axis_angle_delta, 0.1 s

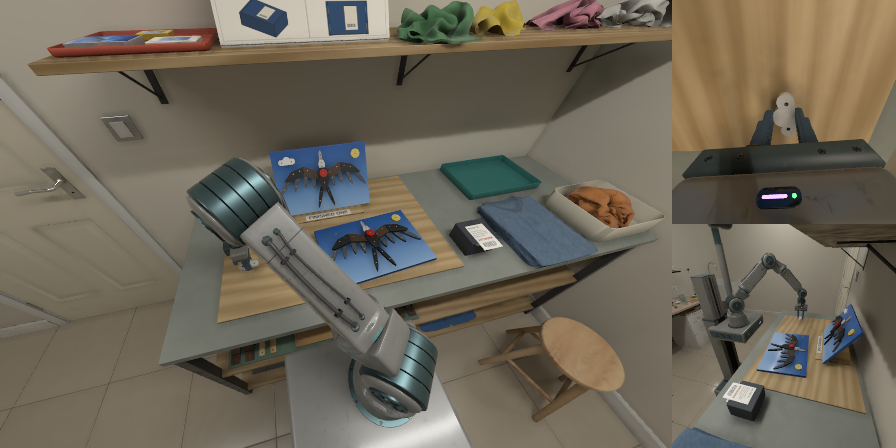R 496 319 879, -1 0 -100, -100 -6 1, 30. Base. Head -14 47. Camera 0 131 1543, 66 -17 -73, -25 -97 0

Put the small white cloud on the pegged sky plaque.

position: 1.3 -5.7 1.9; rotation: -0.46 0.77 -0.45 0.2; gripper: 1.7
base: 0.0 0.0 0.0
head: 0.1 0.0
